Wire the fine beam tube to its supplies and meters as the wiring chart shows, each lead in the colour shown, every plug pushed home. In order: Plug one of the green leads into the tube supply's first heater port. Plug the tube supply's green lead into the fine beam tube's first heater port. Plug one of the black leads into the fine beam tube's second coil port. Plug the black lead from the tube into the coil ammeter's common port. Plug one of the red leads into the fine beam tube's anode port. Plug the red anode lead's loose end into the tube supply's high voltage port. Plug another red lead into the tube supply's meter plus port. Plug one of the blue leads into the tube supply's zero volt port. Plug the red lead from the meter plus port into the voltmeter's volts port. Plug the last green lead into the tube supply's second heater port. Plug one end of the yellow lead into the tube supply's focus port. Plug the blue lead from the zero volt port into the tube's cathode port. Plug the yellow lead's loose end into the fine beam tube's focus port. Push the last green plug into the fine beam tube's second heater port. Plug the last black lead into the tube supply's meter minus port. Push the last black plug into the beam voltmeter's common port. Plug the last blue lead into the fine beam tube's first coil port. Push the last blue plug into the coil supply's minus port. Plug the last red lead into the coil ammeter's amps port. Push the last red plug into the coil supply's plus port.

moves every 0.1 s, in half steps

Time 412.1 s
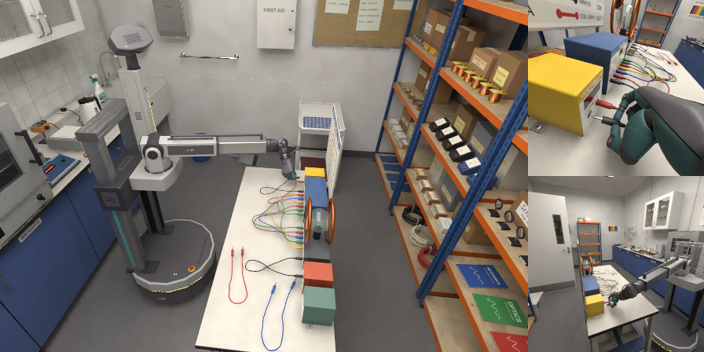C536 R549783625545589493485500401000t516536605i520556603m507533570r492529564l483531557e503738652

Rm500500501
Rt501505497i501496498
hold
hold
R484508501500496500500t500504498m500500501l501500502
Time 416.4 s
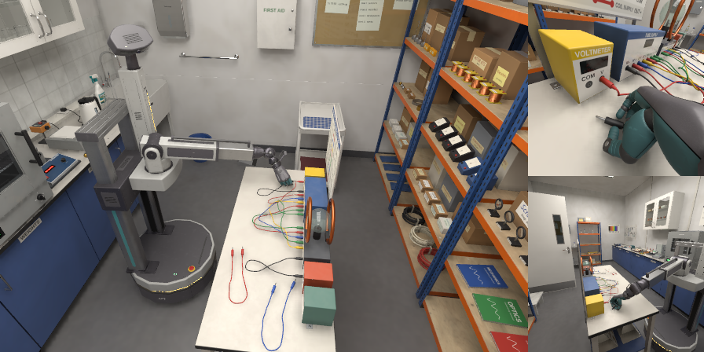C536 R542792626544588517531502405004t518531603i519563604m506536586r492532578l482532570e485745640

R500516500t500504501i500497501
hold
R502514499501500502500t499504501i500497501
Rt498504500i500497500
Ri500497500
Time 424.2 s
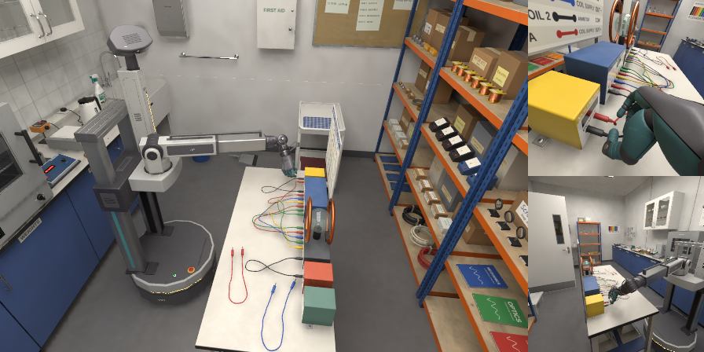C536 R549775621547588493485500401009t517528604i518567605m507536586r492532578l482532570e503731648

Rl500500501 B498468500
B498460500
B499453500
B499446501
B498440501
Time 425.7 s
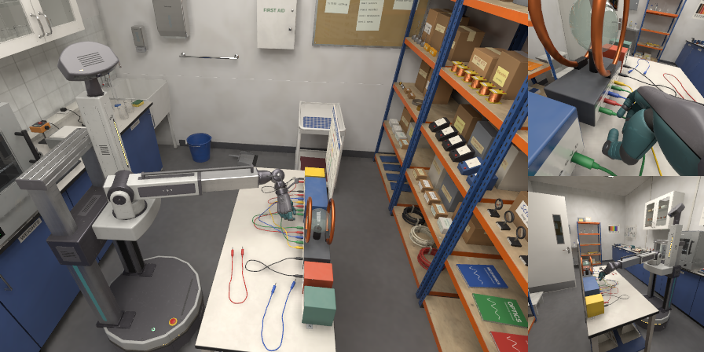C536 R541775532547588493486500401009t517528604i518567605m507536587r492532578l482532570e494731559

B499468501
B499478501
B499487500
hold
hold
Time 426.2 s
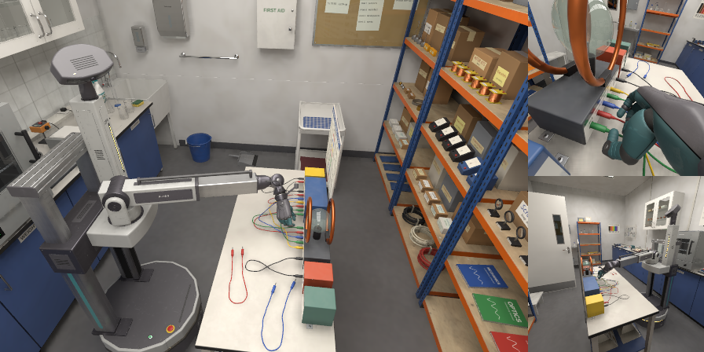C536 R540775521547588493486500401009t517528604i518567605m507536587r492532578l482532570e493731548

hold
hold
hold
R494500480500492500500
R487500458500480500500
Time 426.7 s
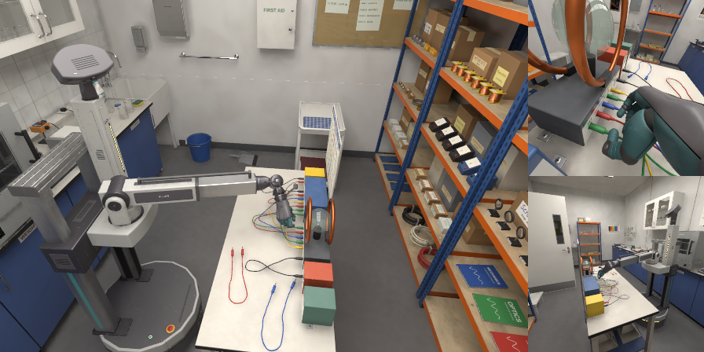C536 R539775519547588495490500400009t517528604i518567605m507536587r492532578l482532570e492731546

R478500429501466502500
R472500404499452503500
R465500387499444503500
R462498382499440503500
R463498379499440503500
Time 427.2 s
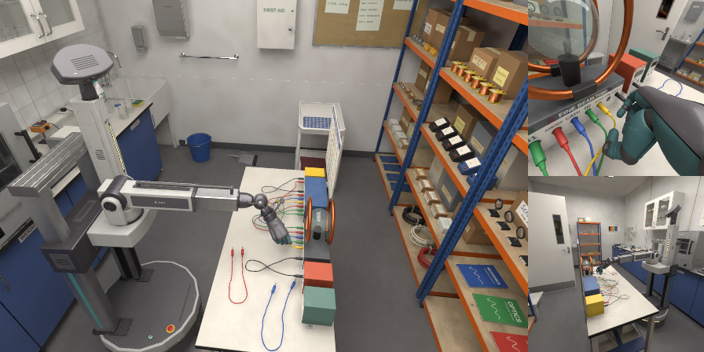C536 R531775493541590517538500408009t517528604i518567605m507536587r492532578l482532570e474730514

R463498376498440501500
R463500376498440501500
R463500376498440501500
R464500378498440501500
R466500380498440501500
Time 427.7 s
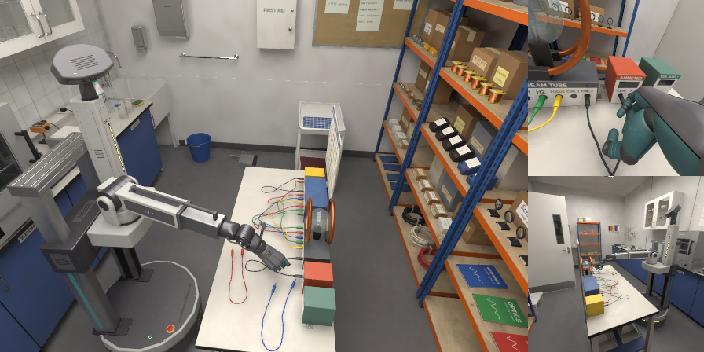C536 R521775464526591533579500438009t517528604i518567605m507536587r492532578l482532570e461730470

R467502381498444501500
R467506386498450501500
R470516398498466501500
R475524416498482501500
R482522443500492500500
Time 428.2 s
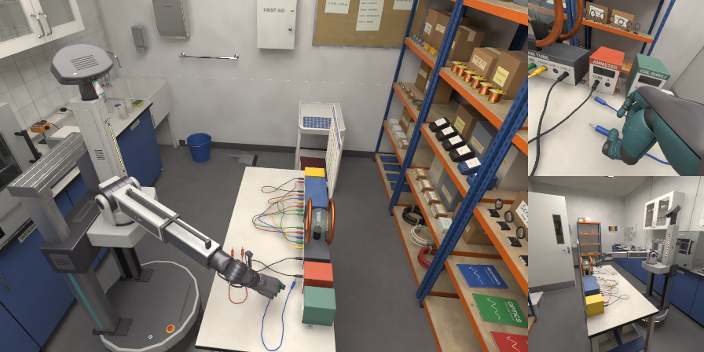C536 R511779434511591539596500473009t517528604i518567605m507536587r492532578l482532570e458732434

R490516466
R496508486
R500502496498500501500
hold
hold
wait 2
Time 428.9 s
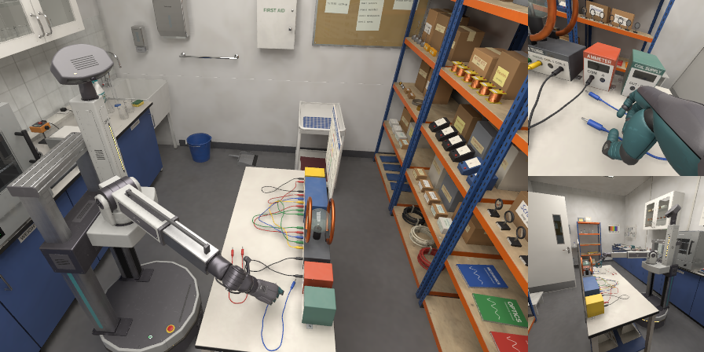C536 R510781431511591539596500474009t517528604i518567605m507536587r492532578l482532570e458734430

R506512513503502501500t500502500i500499500
R511526524507504500500
R513534532510506501500t501505498i501495498m500499497r500499497l501500499
R514538534511506502500t500501500i500499500m499500500r500499500l501500501
R511538524507504503500t501503499i501496499m500500499r500499499l501500500
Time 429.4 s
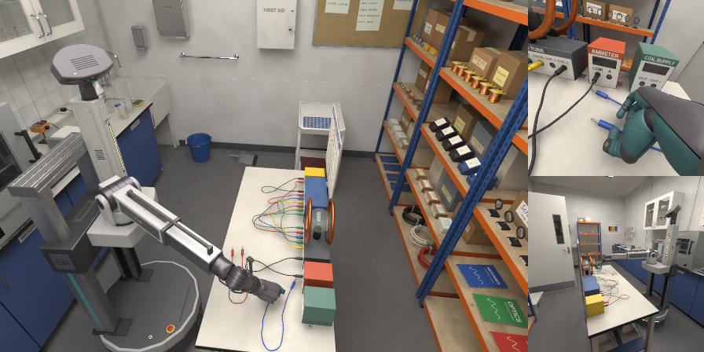C536 R513788437511589545595503470004t518531603i518564604m506535585r492531577l482532569e460741434

R506532510t500498501i500501501m500501501r500500501l500500501
R502526503t500499501
R500522500
R500516500500500500500
R500516500t499502501i499498502
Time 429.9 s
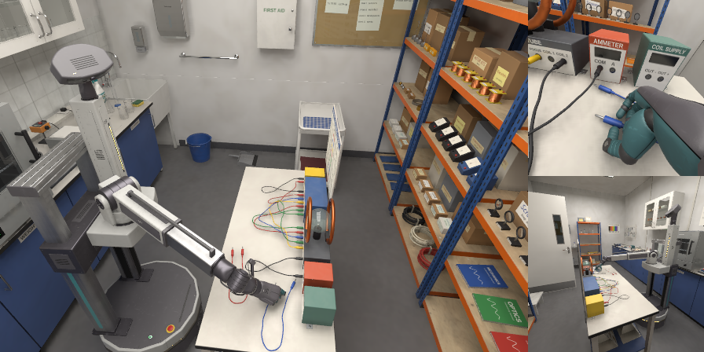C536 R514792439512588546595503469004t518531603i519563603m506536586r492531578l482532570e460745435

Rt499504501i499497501
hold
Rt499504501i500497501
Ri500497501
Rt498503501i500497501
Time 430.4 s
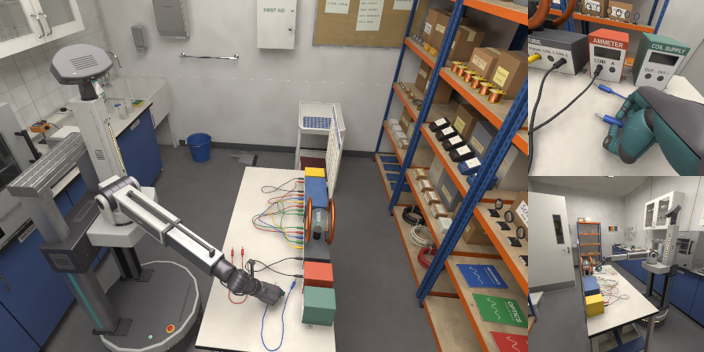C536 R513793438512588546595503469000t519534603i519558602m506536586r492531578l482532570e460745435

Rt498503500i500498500m500500499r500500499
Rt499508497i501494497m500498496r500499496l501500497
Rt499511495i502490495l502499496
Rm500498496r500499496
Rm500498496r500499496l502500496
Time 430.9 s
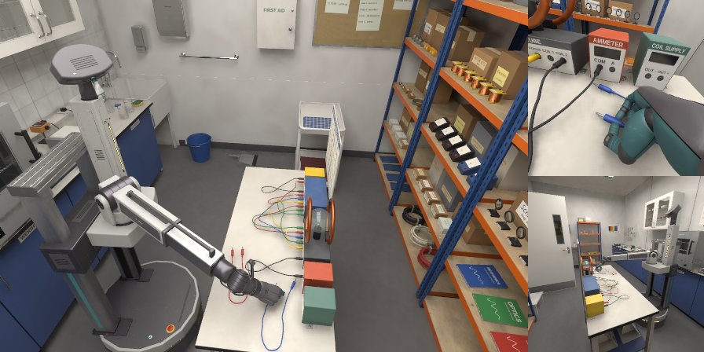C536 R513793438512588546595503469000t520536602i520557602m506535583r492530575l483531566e460745435

Rm500498496r500499496l501499496
Rm500499496r500499496
Rm500499496r500499496l501499496
Rm500499496r500499496l501500496
R501500502m500499496r500499496
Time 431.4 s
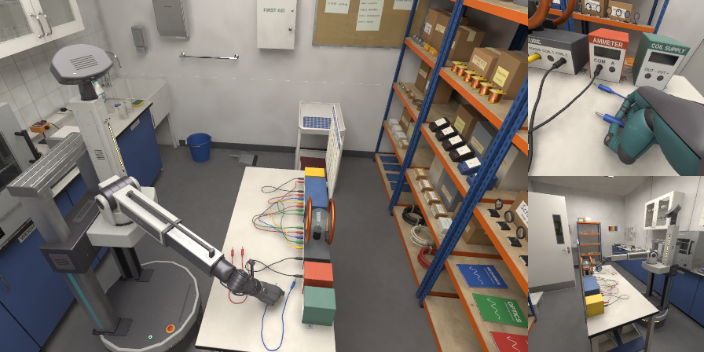C536 R513793438512588546595503469000t520537603i520558602m507533577r492529570l484530560e460745435

R498480501i501491496m500499496r500499496l500500498
R486448493503502498500t499508495m500500496r500500496l500500498
R463418479508504497500t500505497i501493497r500500496
R447402470509506496500t500504497i501494497m500500497l500501499
R441394467511506498500t500505497i501493496m500500498r500500497
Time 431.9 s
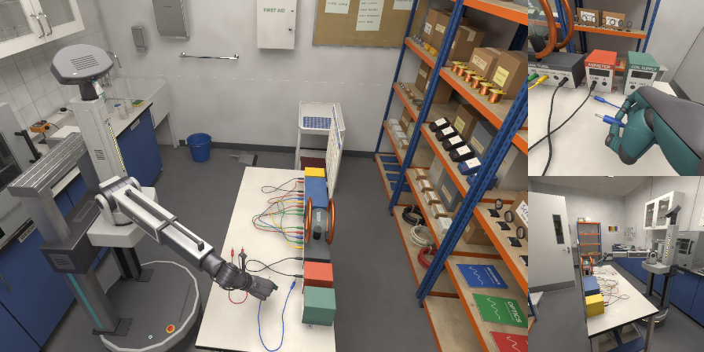C536 R505774434515585550594503466000t519537604i519558604m507532571r492528565l483531557e452732431

R437392464511508498500t500506496i502492495
R432394461512508497500t500507495i502491494
R426398459512508497500t500508495
R420404456511508498500
R415410452509508499500
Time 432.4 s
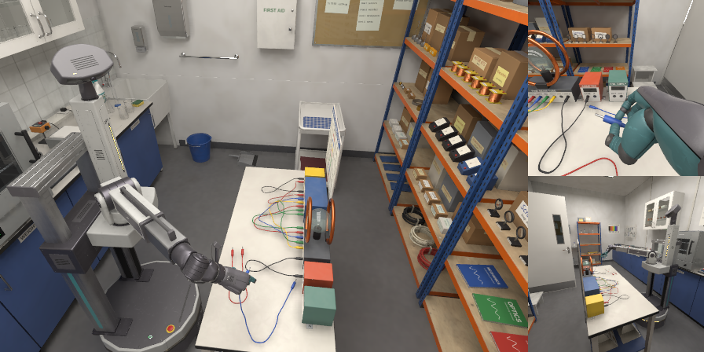C536 R484745423522580556591504458000t518537604i519558603m507532570r492528564l483531556e432710423

R411416450509508499500t501508495
R407420448510510501500
R404422447508510502500
R407420451508512502500
R409418458508516502500
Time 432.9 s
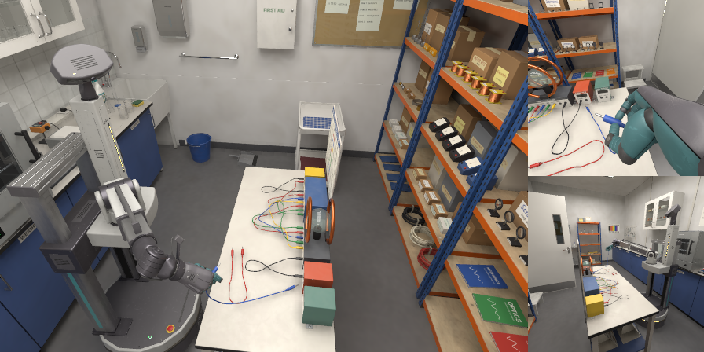C536 R461725410528576559586507450000t519537604i519558603m507532570r492528564l483531556e408693413

R444434493507526503500
R504468547505536504500
R555500586502538506500
R579520597499534506500
R588530596499530506500
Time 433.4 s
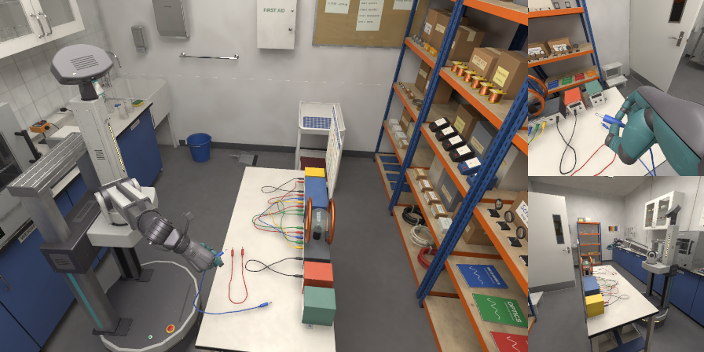C536 R466719425543576549565512425000t519537604i519558603m507532570r492528564l483531556e407687434

R590534596499528506500
R590534596499528506500
R590536596499528506500
R589540595499530506500
R584548591500530507500
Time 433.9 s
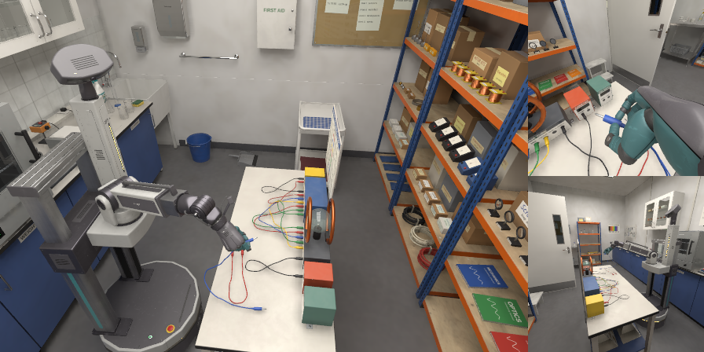C536 R491729451550579535541515410000t519537604i519558603m507532570r492528564l483531556e428694465

R580558584500528507500
R576568577500528507500
R570576569503528508500
R563586562503526508500
R557592556501526509500
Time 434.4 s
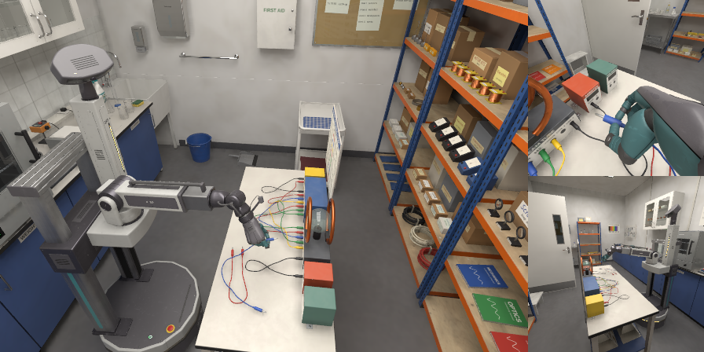C536 R510751470551583523515517403000t519537604i519558603m507532570r492528564l483531556e451707489

R555594553504526509500
R553596549504524509500
R552596548504524509500
R548590541504520507500
R543578527503514505500
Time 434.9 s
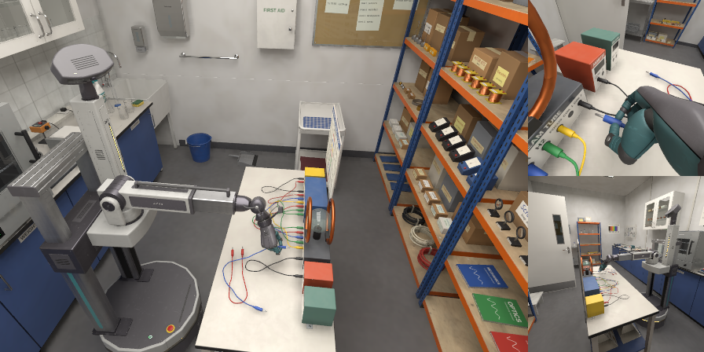C536 R523776482549586514493521402000t519537604i519558603m507532570r492528564l483531556e472726504

R535558511
R528536503501502502500
R518516498
R508506497t501507496i502493496
Rt501503498i501495498
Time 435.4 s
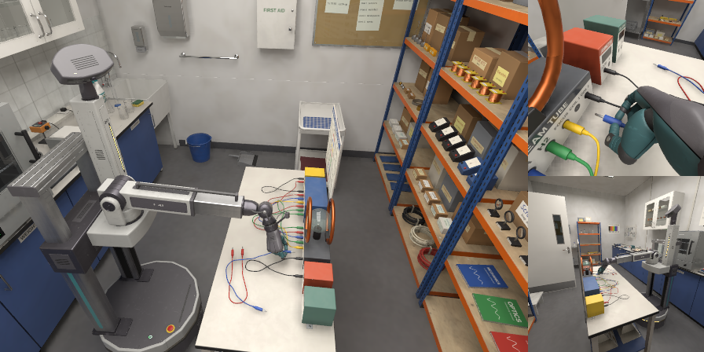C536 R529784483548586514490521403000t519537604i520558603m507532570r492528564l483531556e479734506

R502500499t500502498i500496498r499501499
Rl501500501
Rm500501501
Rl501500502
hold
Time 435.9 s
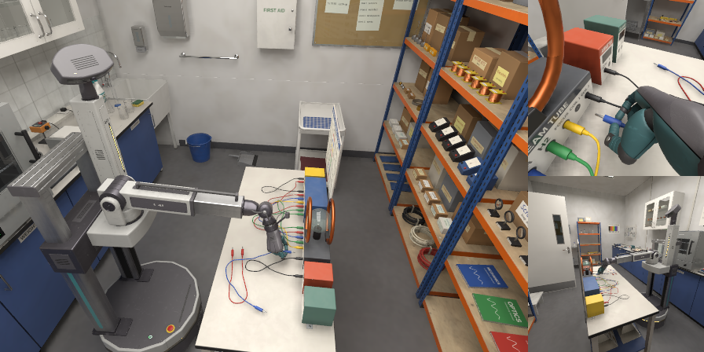C536 R529783483548586514490521403000t519537604i519559604m507533571r492529564l483531557e480734506

hold
R508500497
R517500496499498498500
R522500498500496496500
R522500498
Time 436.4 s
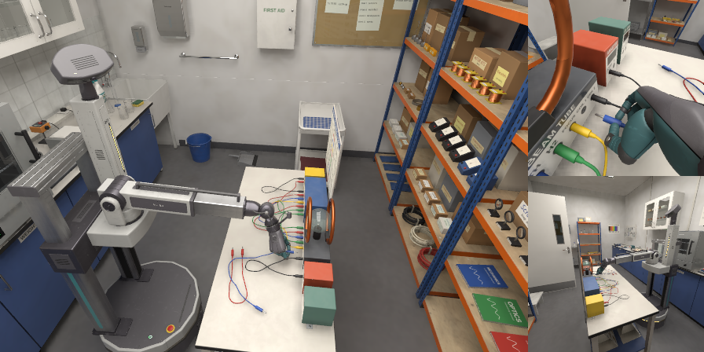C536 R533783483550585514493521402000t519537604i519559604m507533571r492529564l483531557e482734505

R521500496501498497500
R521500496500496496500
R519502497
R518502498t499504498i501495497r500500499
R515500497
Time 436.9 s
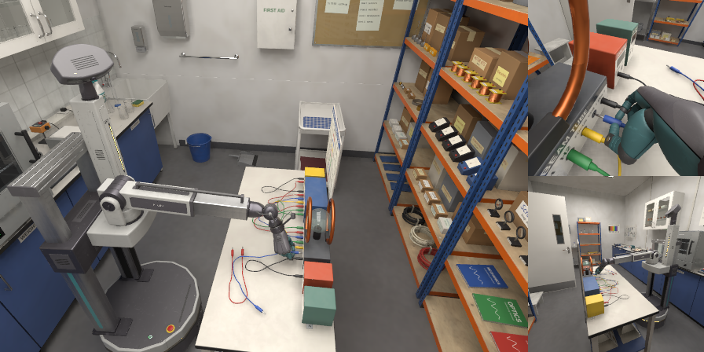C536 R538784482551585515495521402000t519537604i519558604m507533571r492529565l483531557e486735504

R512500497
R508500497i501494498
Rt499505497i501494497
Rt500506496i502493496m500500499l501500500
Rt500508496i502492495r500500498
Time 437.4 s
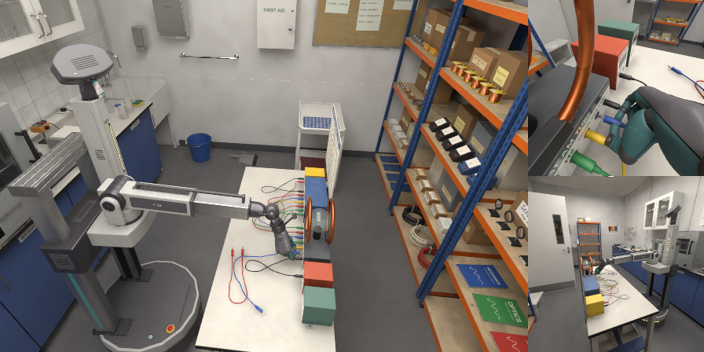C536 R539783482551585515494521402000t518537604i520558603m507533571r492529565l483531557e487735504

Rt500507496i501493496
Rt500504498i500495498
Rl500500501
Rm500500501
R504502500t500507496i502493496
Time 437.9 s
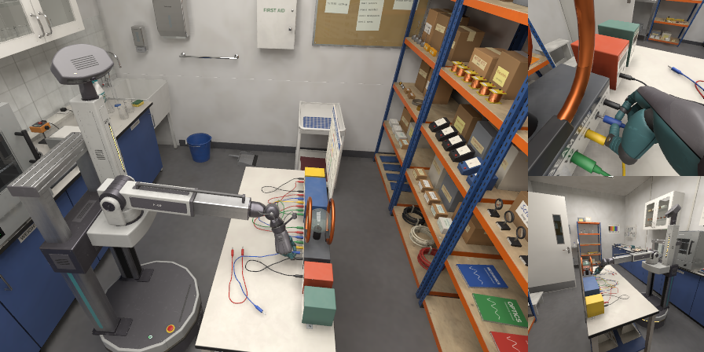C536 R539783482551585515495521402000t518536604i519558604m507533570r492529564l483531557e487735504

R506502498i502492496
R511502498t500508496
R513500499t501510494i501491495m500500499
R516500499t501511493i501490494l501500500
R517504496t502513492i501489493
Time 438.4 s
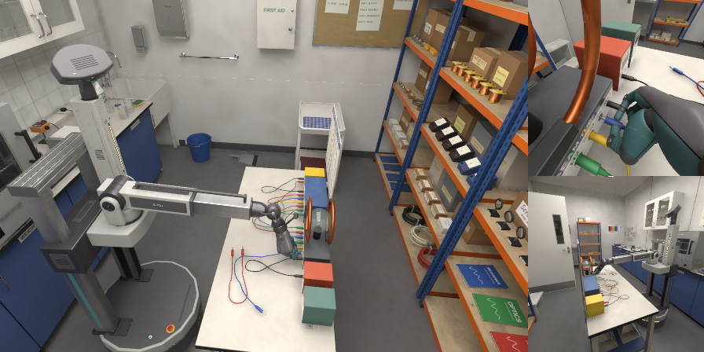C536 R541783482551584515494521402000t517537605i521556603m507533570r492529564l483531557e489735504

R512506497500498500500t502512492m500500501r499500500l500500501
R503504498t502506497i501496498m500500503r499500503l500500502
R500504500t501498500i499504501m500502508r499501510l500500508
Rt501495500i499508502m500502510l500501512
R501504497t500494500i498509502r500501506
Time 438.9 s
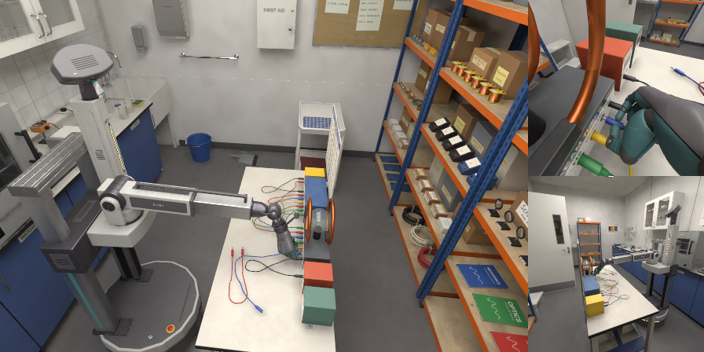C536 R541783482551585515495520402000t517535604i519558603m507534577r492529572l482531563e489735504

Rt501494500i498510502m500501505r500501503
R496506498501502502500t501495500i498509502m499502505r500501503
R489506498502504503500i498509503l500501502
R485506498503506505500r500501502l500501502
R485504498503506505500i499506503m500501502l500501502
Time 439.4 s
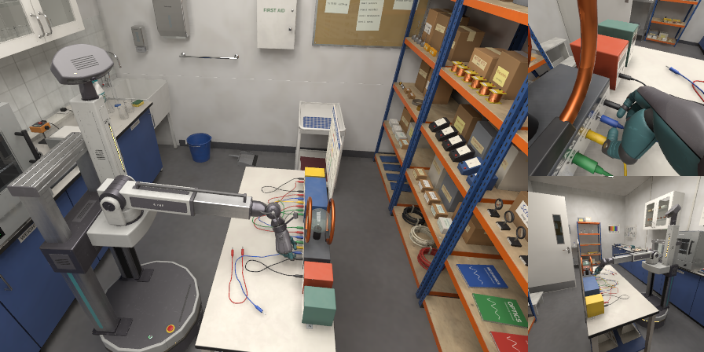C536 R539783482550586514492520402007t518529604i518566604m506536584r492531577l482532569e489734505

R487504499t499502500m500500502
R494504499501502502500i499503502
hold
Rt500502500i500498500m500500501
Rt500504500i500495499
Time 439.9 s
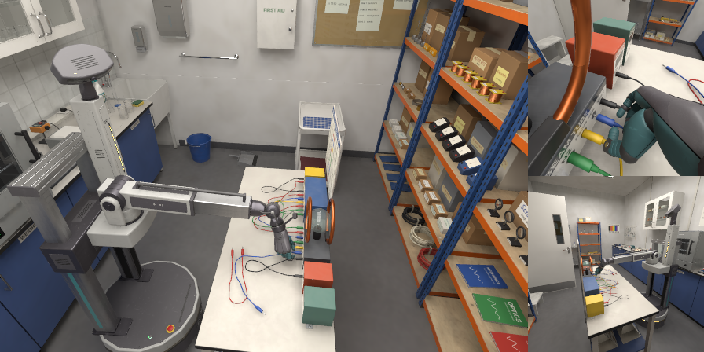C536 R537783482549586513490521403006t517531604i518567606m506536586r492531578l482532570e488734505

Ri500495499
Ri501495499
Ri501495499
Rt500501500i501495499
Rt500502500i500495499
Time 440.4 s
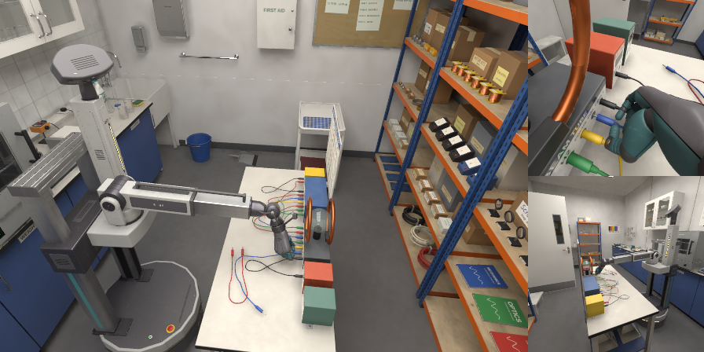C536 R537784482549586513490521403000t517535604i519560604m506536587r492531578l482532570e488734505

Rt500503500i500495499
Rt500503500i500495499
Ri501495499
Rt501503497i501496497m500500499r500500499l501500500
Rt501510494i502491494m500498496r500499496l501499497
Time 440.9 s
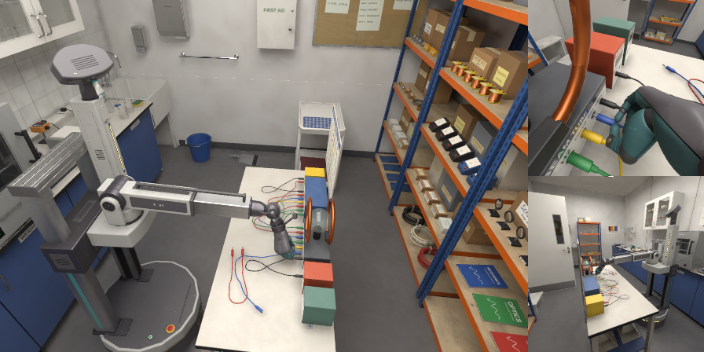C536 R537784482549586514490521403000t517536605i519555603m506536586r492532578l482532570e488734505

Rt502516490i503487490l502499496
Rt501512493i502490493m500498496r500499496
R503500498t501509494i501493495m500498496r500499496l502500496
R508500497m500498496r500499496l501499496
R511502498t502511493i502491495m500499496r500499496
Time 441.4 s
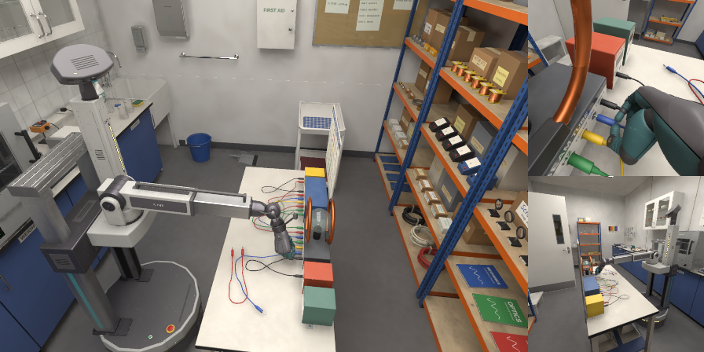C536 R538783482549586513490521403000t516537605i519555603m506533580r492530572l483531564e488734505

R515502497t502512492i502490494m500499496r500499496l501499496
R519504500t503514491i503488493m500499496r500499496l501500496
R521504499t504515489i503487491m500499496r500499496
R521504499t505517488i503486490m500499496r500499496l500500498
Ri504485489m500499496r500500496l500500498
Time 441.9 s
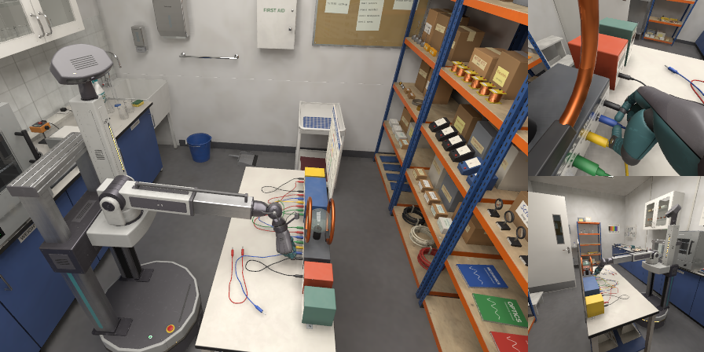C536 R540783482549586513490521403000t513537605i519556603m507532575r492528567l483530559e491734505

Rt506517488m500499496r500500496
Rl500501499
Rm500500497r500500497
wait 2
R515506497
R518506498
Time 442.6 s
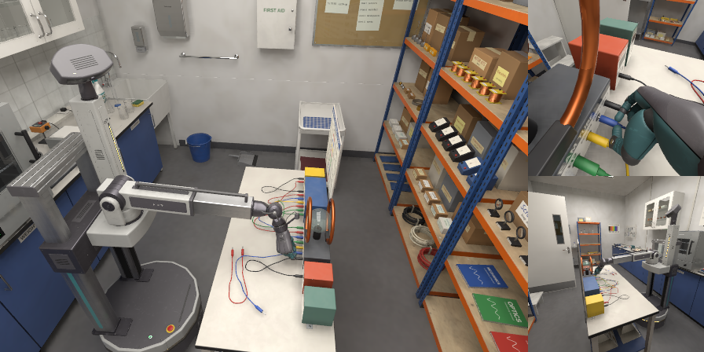C536 R540783482549586513490521403000t513537605i519556603m507532570r492529564l483531557e491734505

R518506498
R518506498
hold
hold
hold
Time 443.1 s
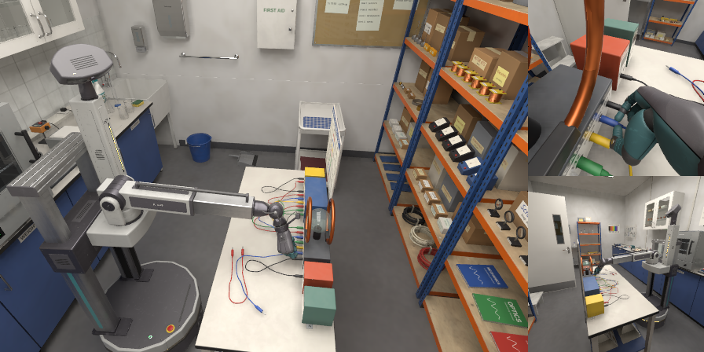C536 R541783482549586513490521403000t512537604i519556603m507532570r492529564l483531557e492734505

hold
hold
R505508497t506513492i503488492
R499508498t502505498i501496498r500500499
R499508498t499500500i500501500r499500500
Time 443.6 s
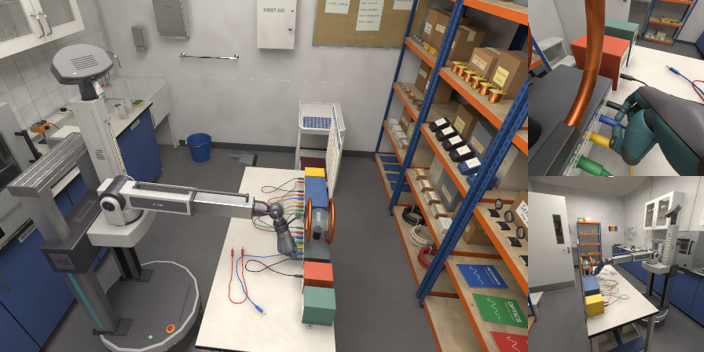C536 R541783482549586513490520403000t513537605i519556603m507532570r492529564l483531557e491734505

Rt499499499r499500500
Rt499498500r500500499
R501506497i500502501r501500500
R494504499t500496500i499505502
R491504501t501492501i498511503m500500503r500500503l500500504
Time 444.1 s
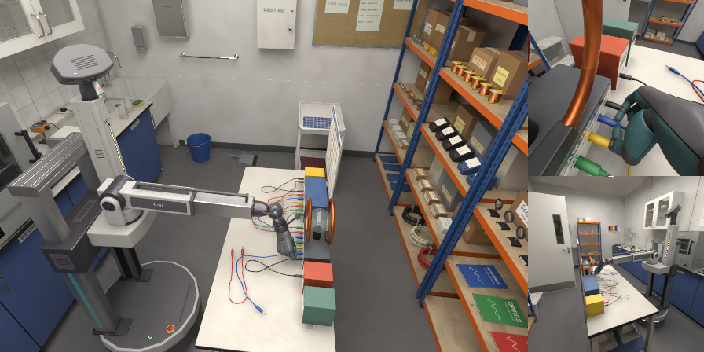C536 R540784482549586513490521403000t512535605i520557603m507532570r493529565l483531557e491734505

R491502501t503492501i497511503m500501507r499499505
R490500499t505493501i498510502m500500509r499502509l500500509
Rt505496499i498508501m500503510r499502507l500499507
Rt503500499i499505501r500501504l500501508
Rt501503499i500501501m499504508r499502505l500502506
